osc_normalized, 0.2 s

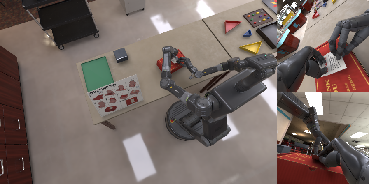R 488 -26 106, 81 42 -41, 50 -13 86, 0, tips 15 41 124, 22 51 126, 4 54 125, -13 47 121, -27 49 109. L 558 -19 95, 2 -1 -100, -17 99 -1, 13, tips 13 -33 124, 20 -60 125, 4 -61 125, -12 -62 122, -27 -64 109. Base. Camera 9 654 1309, 32 -15 -94, -51 -86 -3

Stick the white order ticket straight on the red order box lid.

[0.007, 0.001, 0.011, 0.000, 0.000, 0.000, 1.00, 0.000, 0.000, 0.000, 0.000, 0.000, 0.000, 0.000, 0.000, 0.000, 0.000, 0.000, 0.000, 0.000, 0.000, 0.000, -0.043, 0.004, -0.004, 0.000, 0.000, 0.000, 0.70, 0.000, 0.000, 0.000, 0.000, 0.000, 0.000, 0.000, 0.000, 0.000, 0.000, 0.000, 0.000, 0.000, 0.000, 0.000, 0.000, 0.000, 0.000]
